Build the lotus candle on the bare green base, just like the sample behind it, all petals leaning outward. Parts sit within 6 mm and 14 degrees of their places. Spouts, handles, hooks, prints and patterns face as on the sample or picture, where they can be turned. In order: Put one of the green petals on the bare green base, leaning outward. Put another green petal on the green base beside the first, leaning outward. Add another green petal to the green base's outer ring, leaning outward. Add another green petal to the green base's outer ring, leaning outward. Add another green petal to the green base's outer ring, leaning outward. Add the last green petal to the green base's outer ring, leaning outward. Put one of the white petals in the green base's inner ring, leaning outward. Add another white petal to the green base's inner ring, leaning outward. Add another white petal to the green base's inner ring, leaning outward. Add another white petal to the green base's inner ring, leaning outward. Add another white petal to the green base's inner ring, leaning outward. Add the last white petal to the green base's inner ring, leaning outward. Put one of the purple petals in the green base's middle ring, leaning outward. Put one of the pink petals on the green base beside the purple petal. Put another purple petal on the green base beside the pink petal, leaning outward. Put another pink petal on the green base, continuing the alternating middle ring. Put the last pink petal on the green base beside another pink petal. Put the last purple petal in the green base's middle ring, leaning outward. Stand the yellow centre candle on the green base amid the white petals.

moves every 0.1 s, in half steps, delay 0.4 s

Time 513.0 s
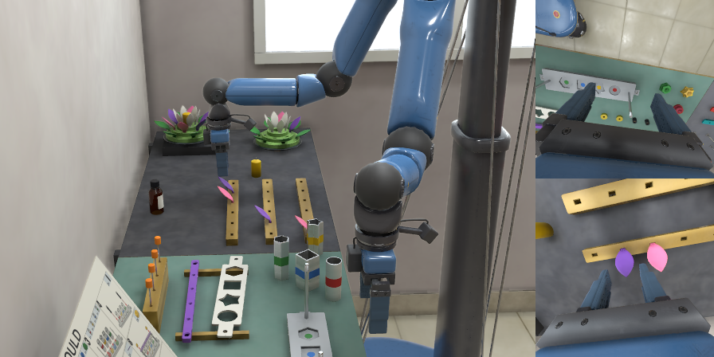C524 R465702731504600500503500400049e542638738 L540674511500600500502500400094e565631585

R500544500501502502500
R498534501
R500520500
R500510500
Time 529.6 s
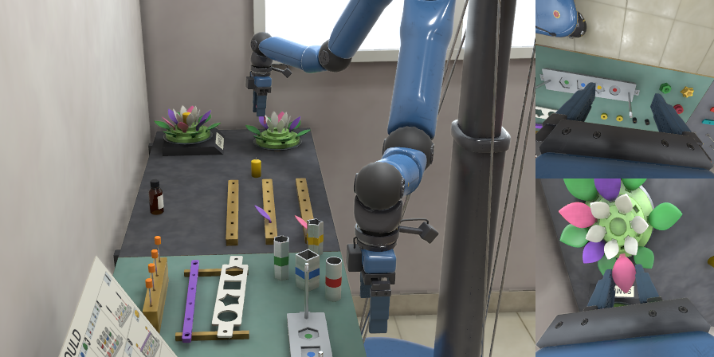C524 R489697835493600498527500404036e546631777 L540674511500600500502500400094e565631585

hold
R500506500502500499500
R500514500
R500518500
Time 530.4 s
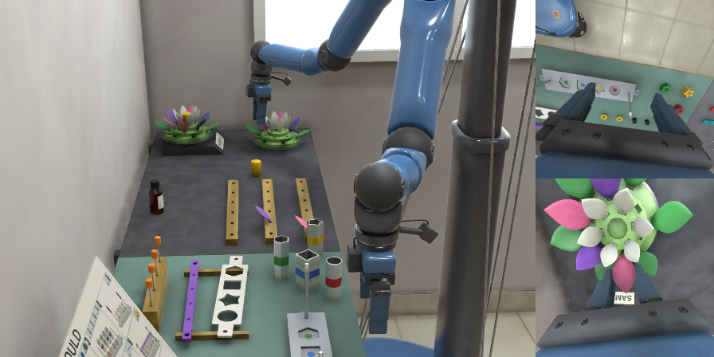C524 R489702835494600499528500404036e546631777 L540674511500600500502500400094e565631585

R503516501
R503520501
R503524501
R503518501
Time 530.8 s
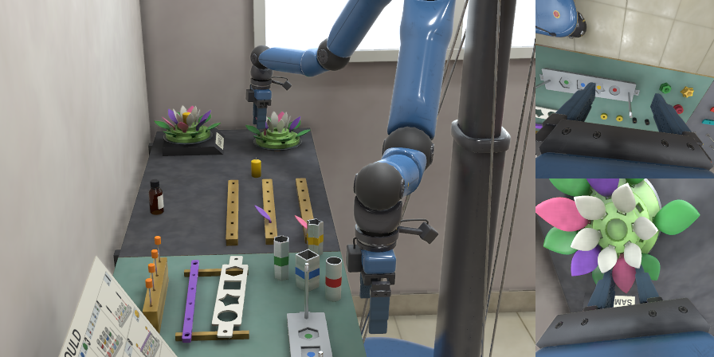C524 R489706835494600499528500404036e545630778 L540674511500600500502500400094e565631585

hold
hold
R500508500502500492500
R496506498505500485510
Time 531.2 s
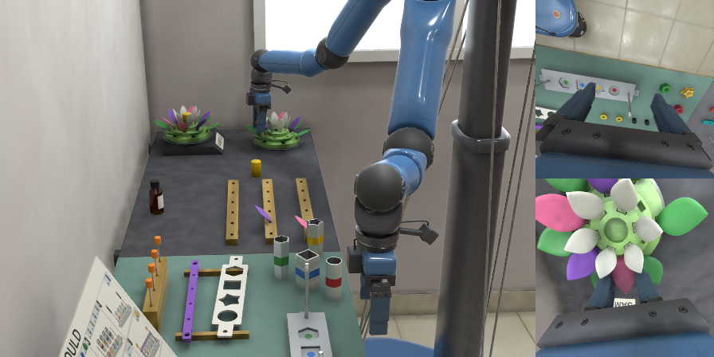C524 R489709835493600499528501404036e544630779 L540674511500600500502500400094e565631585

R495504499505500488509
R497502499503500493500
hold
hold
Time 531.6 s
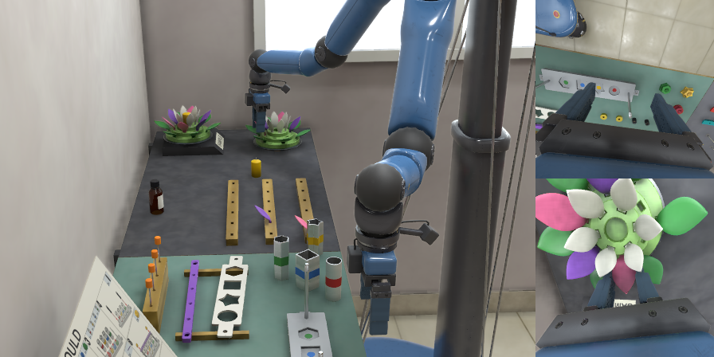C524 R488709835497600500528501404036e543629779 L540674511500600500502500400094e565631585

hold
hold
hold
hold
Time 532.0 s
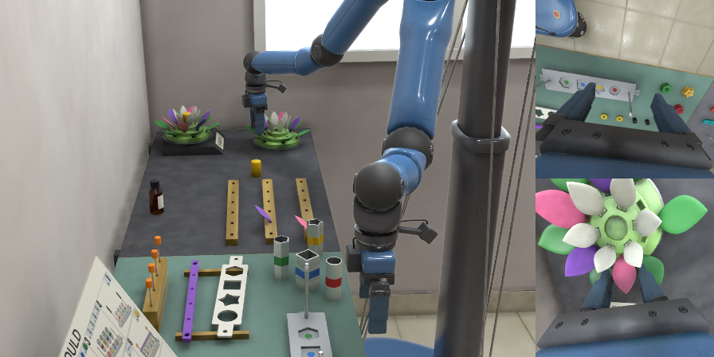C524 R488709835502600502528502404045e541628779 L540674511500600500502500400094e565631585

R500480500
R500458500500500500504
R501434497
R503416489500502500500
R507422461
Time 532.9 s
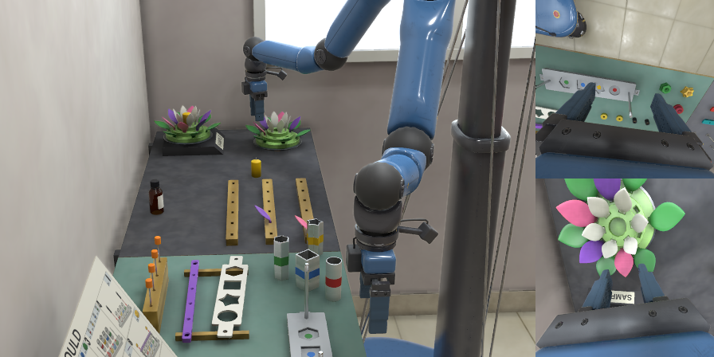C524 R488696834501600503528502404049e544631776 L540674511500600500502500400094e565631585

R522500373499506503500
R522502373498504504500
R521502374498504504500
R521502374498506504500
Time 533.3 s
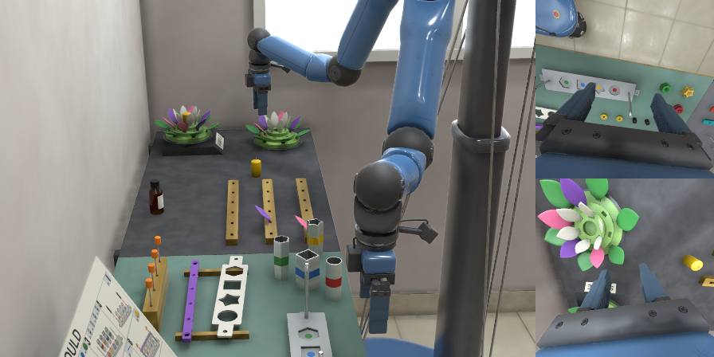C524 R491687814499600505525505403049e553639762 L540674511500600500502500400094e565631585

R522502373497506502500
R522502373496504500500
R521502371496504500500
R522502373496506500500
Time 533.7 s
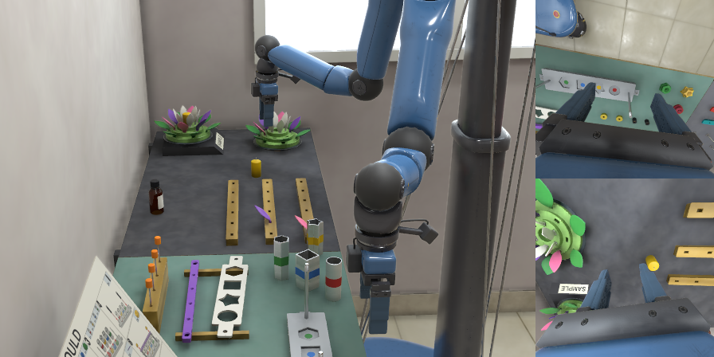C524 R496687786496600504521505402049e567645747 L540674511500600500502500400094e565631585

R522502373496506500500
R522502373495504499500
R522502373495504499500
R522502373495506496500
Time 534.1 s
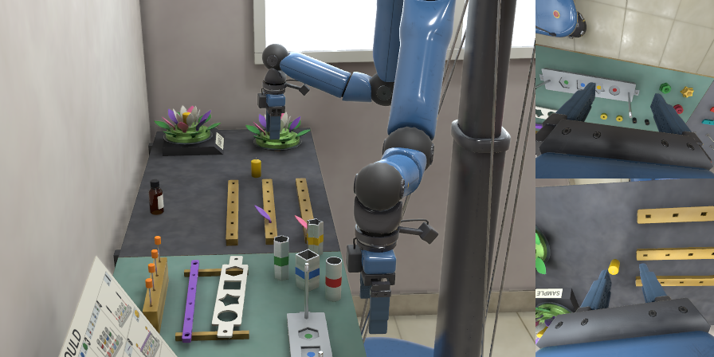C524 R501687759495600503517504402049e579646741 L540674511500600500502500400094e565631585

R521500371495506496500
R521500371495504496500
R522502373497504495500
R522502373497506495500
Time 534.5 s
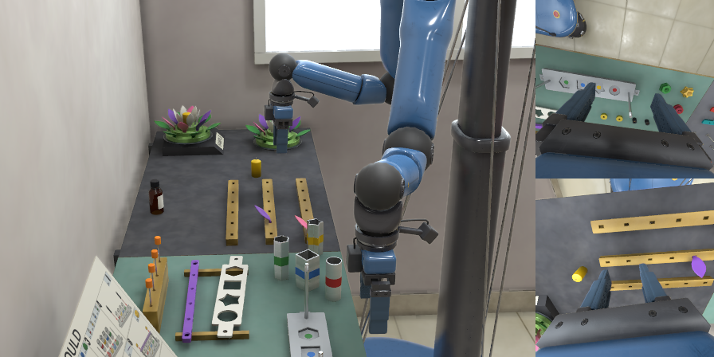C524 R506687731496600501513502401049e585645742 L540674511500600500502500400094e565631585

R522502373499506494500
R523510375499504494500
R521522383500504496500
R517544411501506495500
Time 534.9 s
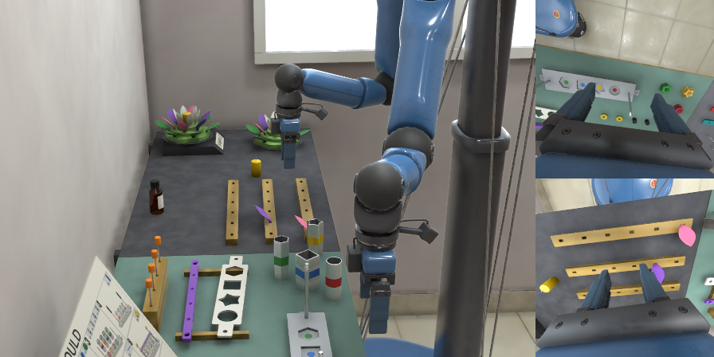C524 R510687703499600500510500400049e579646741 L540674511500600500502500400094e565631585

R511562440
R506562471499502498500
R502546492
R500526500
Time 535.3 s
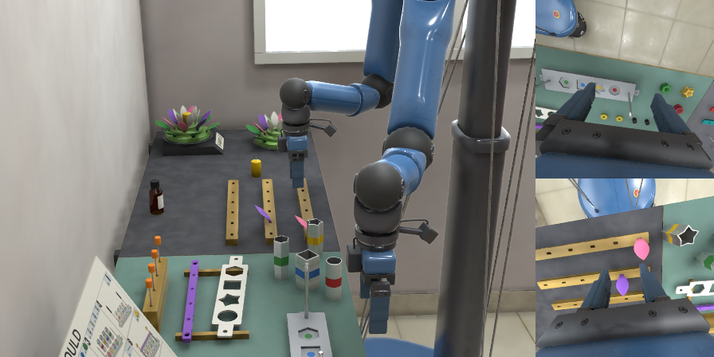C524 R515689677502600500506500400049e570645732 L540674511500600500502500400094e565631585

hold
hold
hold
hold
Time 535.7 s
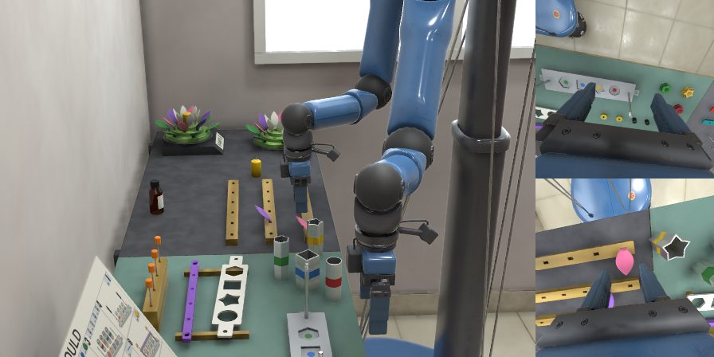C524 R517701669504600501504501400049e567644728 L540674511500600500502500400094e565631585

R500514500
R500530500500502500500
R501542502
R500544500
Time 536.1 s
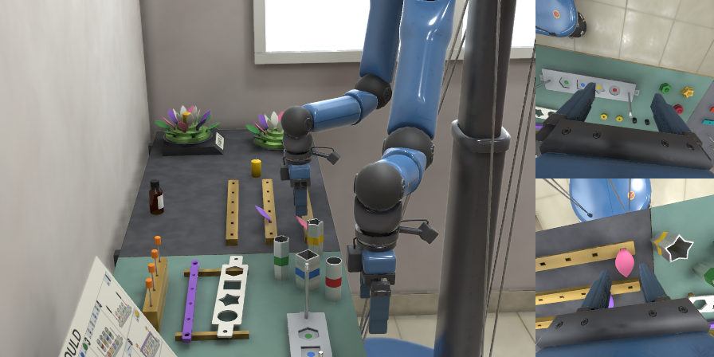C524 R517702669504600501504500400049e568644728 L540674511500600500502500400094e565631585

R500534500
R500522500
R500510500
hold
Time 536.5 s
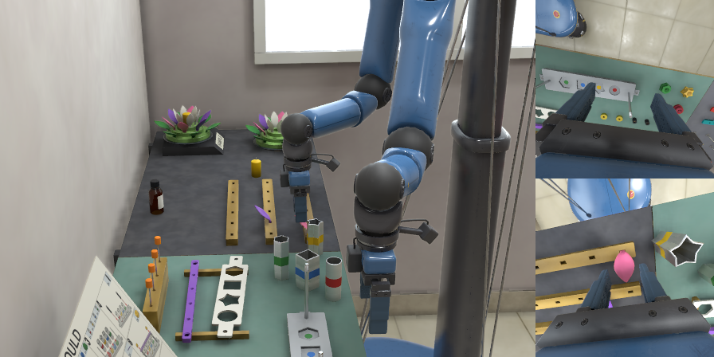C524 R517708669504600501503501400049e567644728 L540674511500600500502500400094e565631585

hold
R500500500500500500497
R502500499500500500496
hold
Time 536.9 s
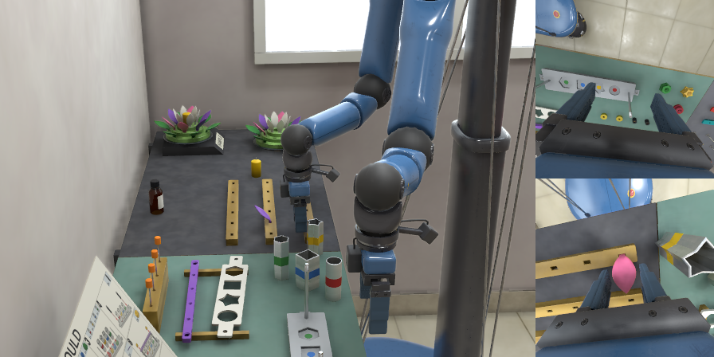C524 R517714669505600501503501400049e567644727 L540674511500600500502500400094e565631585

R501500502
hold
R500500500500500500497
hold
R500498500500500500497
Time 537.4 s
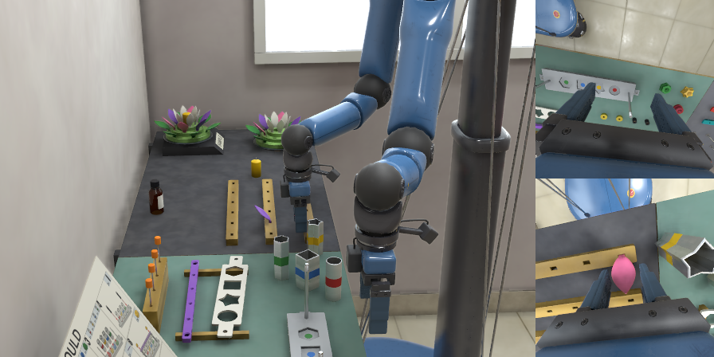C524 R517714669504600501503501400046e567644727 L540674511500600500502500400094e565631585

hold
R500500500500500500497
hold
R500500500500500500497
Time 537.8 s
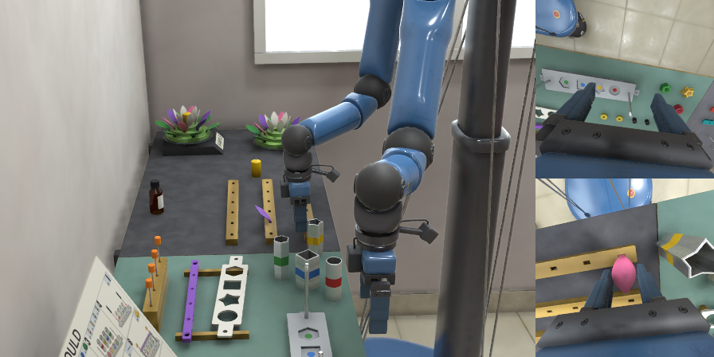C524 R517714669504600501503501400039e567644727 L540674511500600500502500400094e565631585

hold
hold
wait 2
R500486500
R500468500
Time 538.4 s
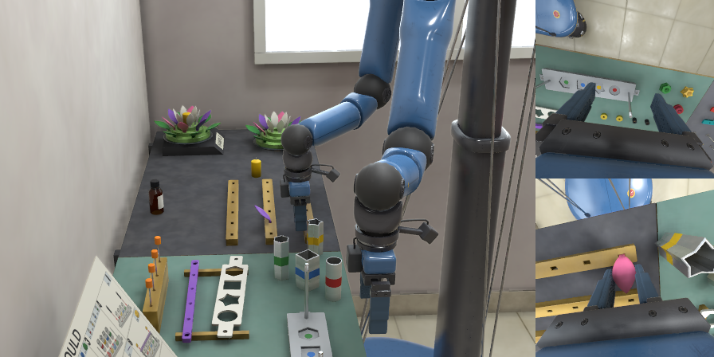C524 R517714669504600501503501400035e567644727 L540674511500600500502500400094e565631585

R501442502
R501420502499498503500
R499404503498490504500
R497400511499482505500
R495414538499478505500
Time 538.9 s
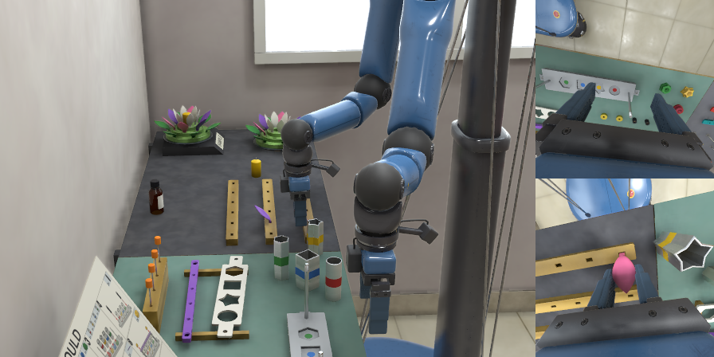C524 R517709669504600501503501400035e567644728 L540674511500600500502500400094e565631585

R491438568499476505500
R488466598500476507500
R486486618501474509500
R486496625501474509500
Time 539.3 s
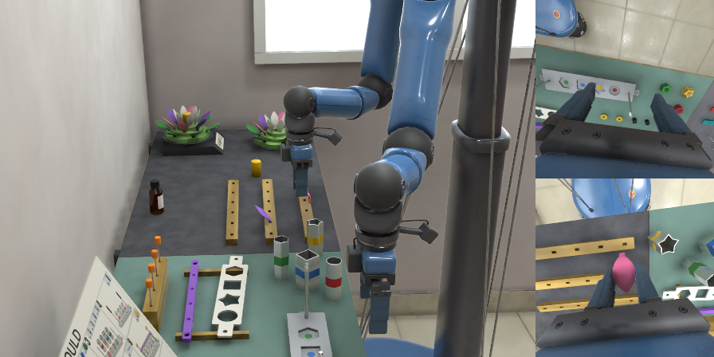C524 R516688671501600499512499401035e568644729 L540674511500600500502500400094e565631585

R486498625502474508500
R486500625502472508500
R486502625504472507500
R486502625504474507500
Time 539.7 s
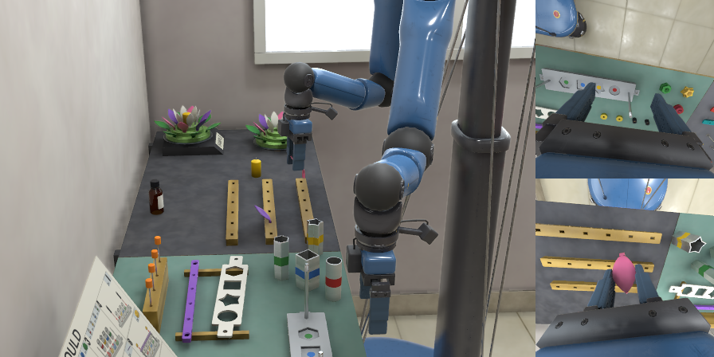C524 R514681693495600498531499405035e576646738 L540674511500600500502500400094e565631585

R487500624504474507500
R487500627505472504500
R487502627505472504500
R487502627507474503500
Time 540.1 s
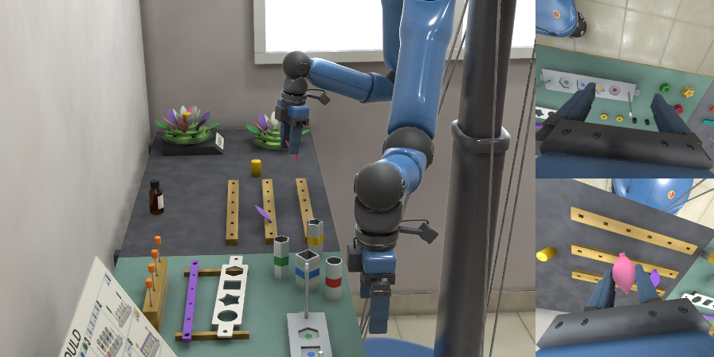C524 R510681720491600497549502413035e588645744 L540674511500600500502500400094e565631585

R487500627505474501500
R487500624504472500500
R488502625504472500500
R488502625502474499500
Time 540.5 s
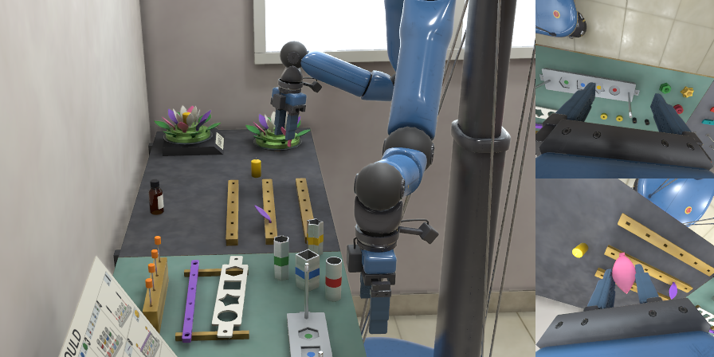C524 R508681747488599496566505425035e592645740 L540674511500600500502500400094e565631585

R487500627501474497500
R489500627501474497500
R489500627500472496500
R488502625498472497500
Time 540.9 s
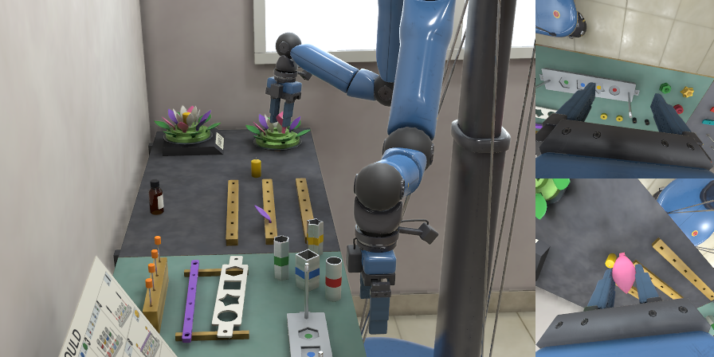C524 R505681774489599496580506440035e581646739 L540674511500600500502500400094e565631585

R488508621498474497500
R492524607498476497500
R495542589496478498500
R497562558497484499500
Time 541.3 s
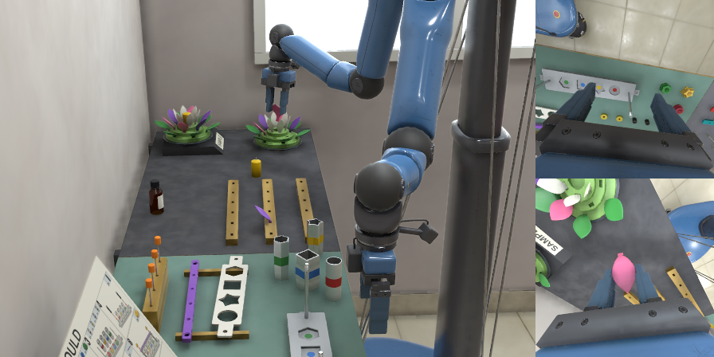C524 R503681801492599492591504458035e566644752 L540674511500600500502500400094e565631585

R499572526500492500500
R500560507
R501538502
R500520500
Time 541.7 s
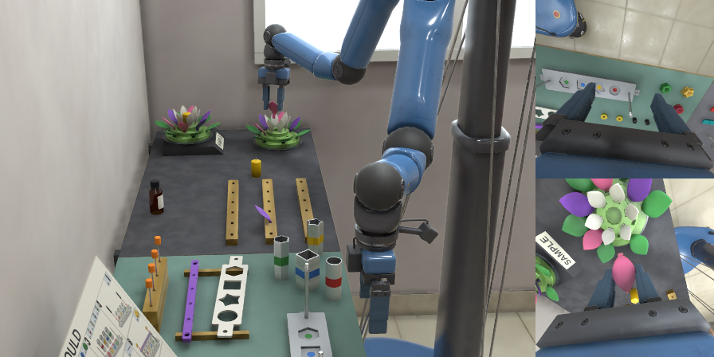C524 R501688822496599487596501474035e555638768 L540674511500600500502500400094e565631585

hold
hold
hold
R501506502499502491500
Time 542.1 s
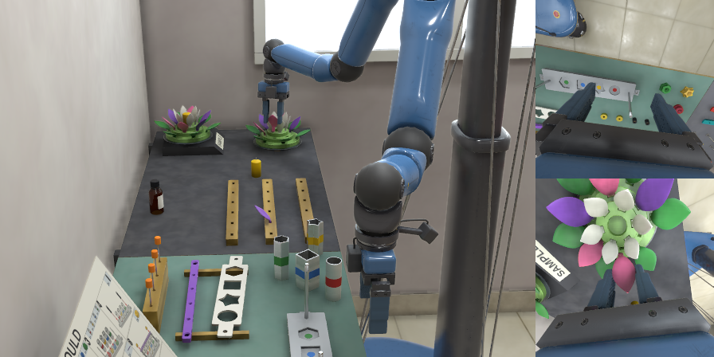C524 R501700824496599487597500476035e554637770 L540674511500600500502500400094e565631585

R503512501501504486500
R500516500499504491500
R500518500
R500516500
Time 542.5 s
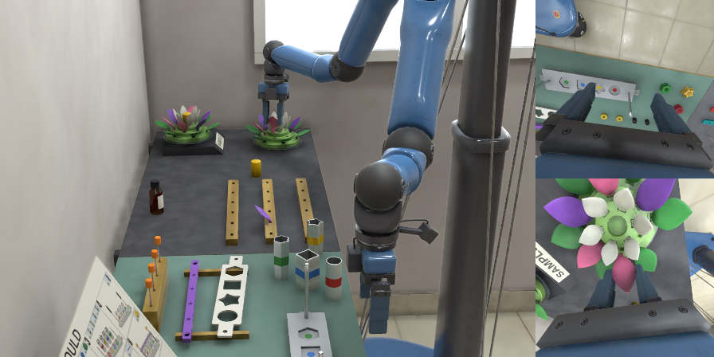C524 R501700824497599487597500476035e554637770 L540674511500600500502500400094e565631585

R502516499
R501516502
R501516502
R501520502
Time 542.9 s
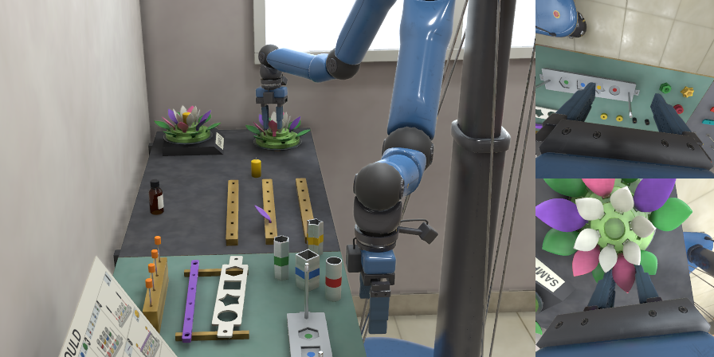C524 R501704824503599487596494474035e551636772 L540674511500600500502500400094e565631585

R501522502
hold
R499512503
hold
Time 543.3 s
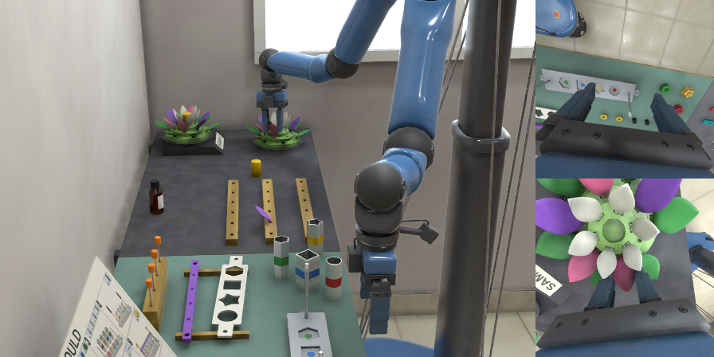C524 R501707824502599487596494474035e551635773 L540674511500600500502500400094e565631585

hold
R499508498511500496500
R500506496520498495510
R500504496517498497500
R500502496509500499500
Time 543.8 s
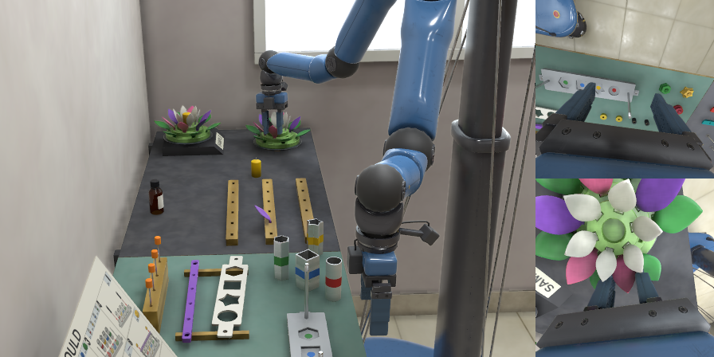C524 R501708824503599487596494474035e551635773 L540674511500600500502500400094e565631585

R499500498504500500500
hold
hold
hold
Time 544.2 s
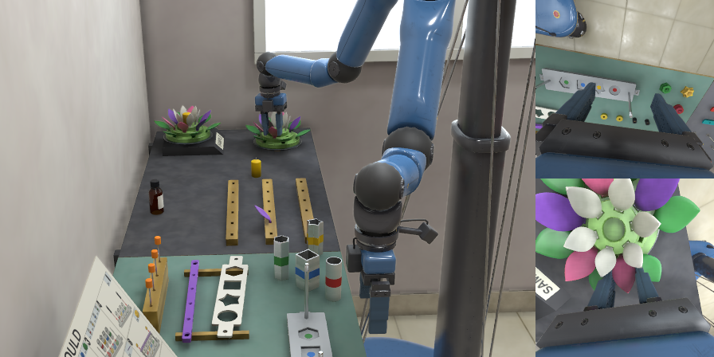C524 R501709823505600497596494473035e552637768 L540674511500600500502500400094e565631585

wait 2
R502482499
R502460499500500500504
R501434497500502500500
R500418488500504500500
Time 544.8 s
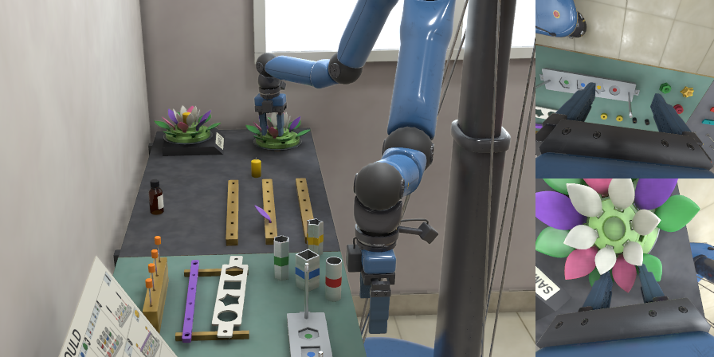C524 R500709823506600499596494473045e553638767 L540674511500600500502500400094e565631585

R497424460501512502500
R493442430504522502500
R492466400505528504500
R491484382503530505500
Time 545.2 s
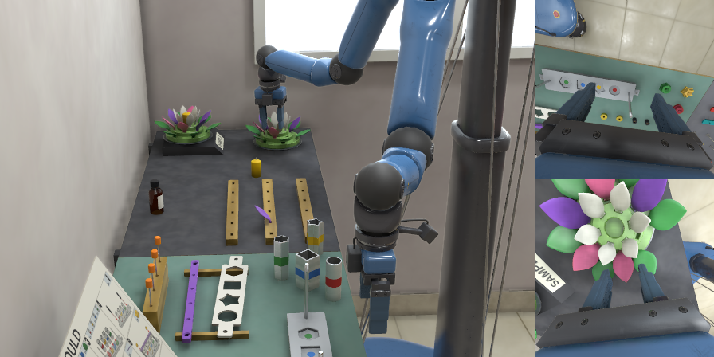C524 R501700823505600499596495473045e554638766 L540674511500600500502500400094e565631585

R490496373501530506500
R492500372501530506500
R492502372500532504500
R490502373499532503500
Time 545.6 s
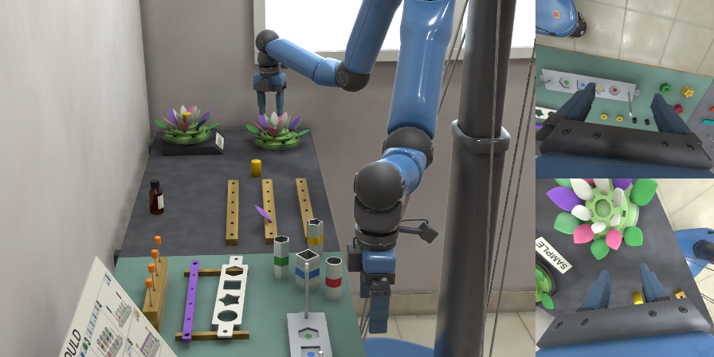C524 R499687809503600502591498459049e558642757 L540674511500600500502500400094e565631585

R490502373498532504500
R490502373498532504500
R492502372497530502500
R493502371495530499500
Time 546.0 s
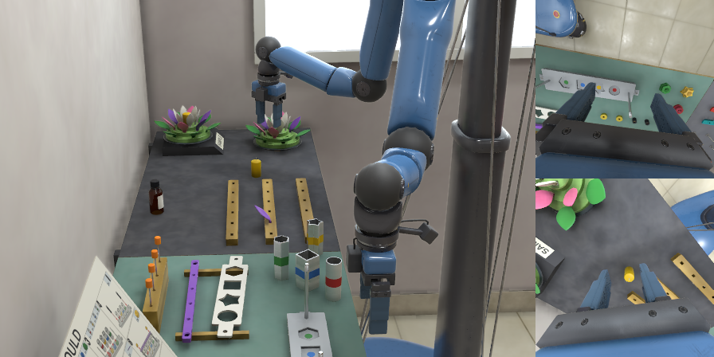C524 R497686781499600504579503439049e568645746 L540674511500600500502500400094e565631585

R491502371495532499500
R491500371496532498500
R493500371497532495500
R493502371496532493500
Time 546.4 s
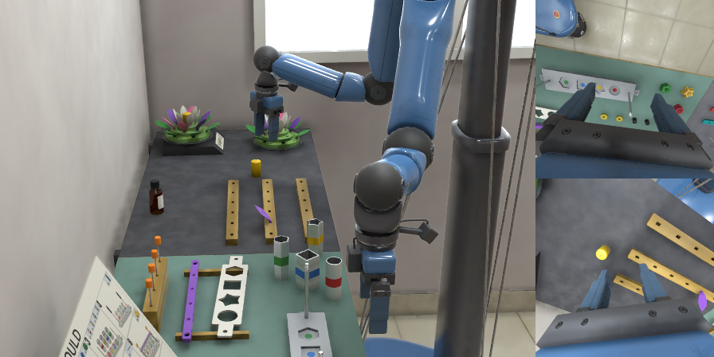C524 R495687753498600504563504422049e574645741 L540674511500600500502500400094e565631585

R492502372497530495500
R492502372499530494500
R493510374499532491500
R495522382499530491500
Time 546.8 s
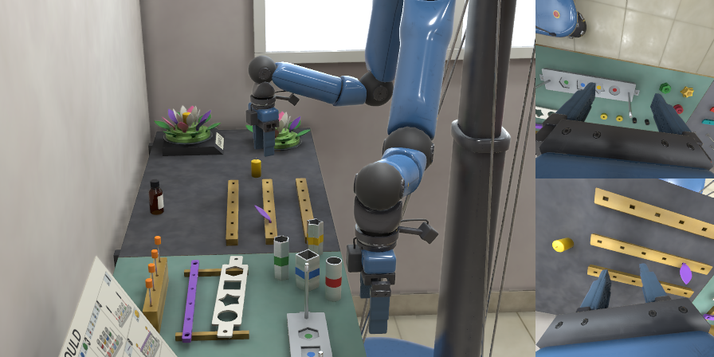C524 R494687725501600502543502409049e570645739 L540674511500600500502500400094e565631585

R496544411500526493500
R497562444501522495500
R500560472501514497500
R500546493499508498500
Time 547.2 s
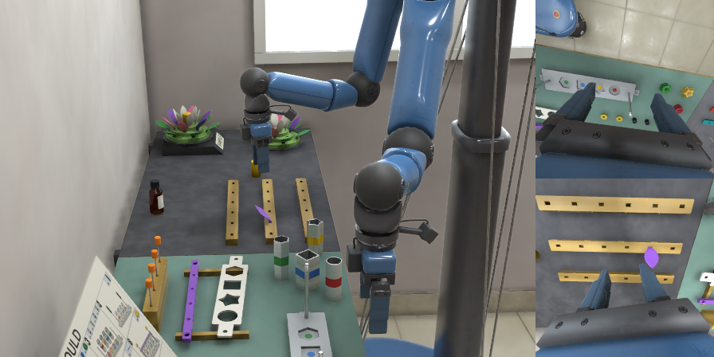C524 R492688698507600501520500402049e559643731 L540674511500600500502500400094e565631585

R500526500
R500508500
hold
hold
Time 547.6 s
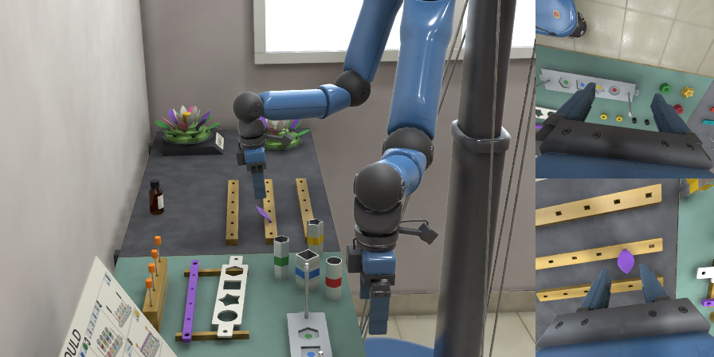C524 R491699684511599502505501400049e553641725 L540674511500600500502500400094e565631585

R500516500
R500532500499500503500
R500542500
R500544500
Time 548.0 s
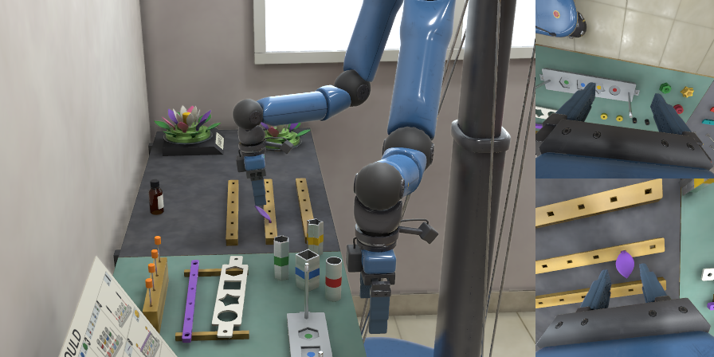C524 R491702684511599501503500400049e553640725 L540674511500600500502500400094e565631585

R499534498
R500522500
R500512500
hold
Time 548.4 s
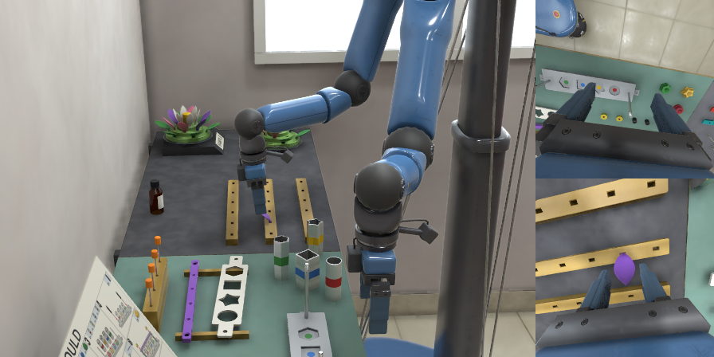C524 R491710684510599501503500400049e553641725 L540674511500600500502500400094e565631585

hold
R503498501500500500497
hold
hold
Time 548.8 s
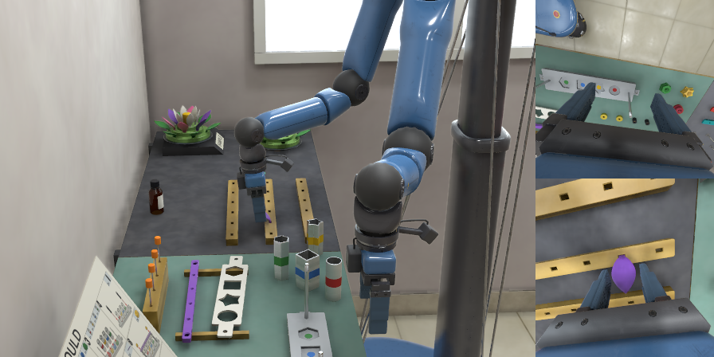C524 R491714684510599500503500400049e552640724 L540674511500600500502500400094e565631585

R500500500500500500497
hold
R500500500500500500497
hold
R500498500500500500497
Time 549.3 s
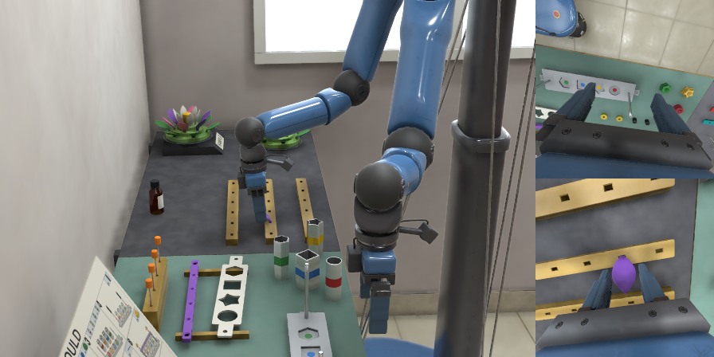C524 R492714684510599500503500400046e553640725 L540674511500600500502500400094e565631585

hold
R500500500500500500497
hold
hold
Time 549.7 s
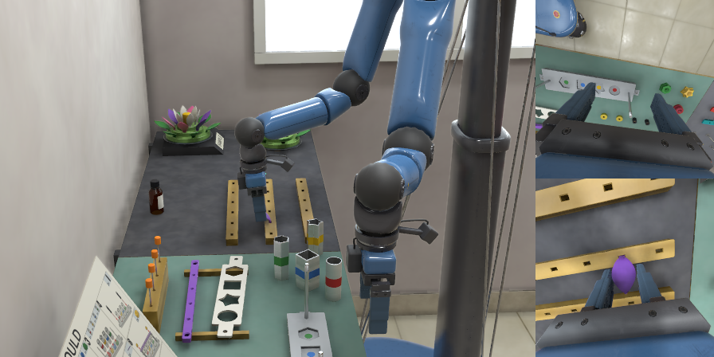C524 R491714684510599500503500400040e552640724 L540674511500600500502500400094e565631585

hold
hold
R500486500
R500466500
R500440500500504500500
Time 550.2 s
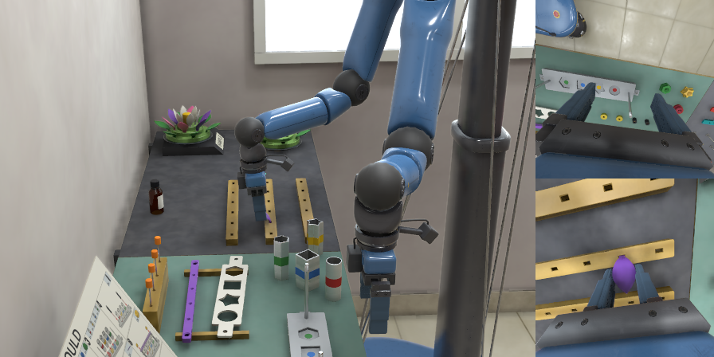C524 R491714684510599500503500400036e552640724 L540674511500600500502500400094e565631585

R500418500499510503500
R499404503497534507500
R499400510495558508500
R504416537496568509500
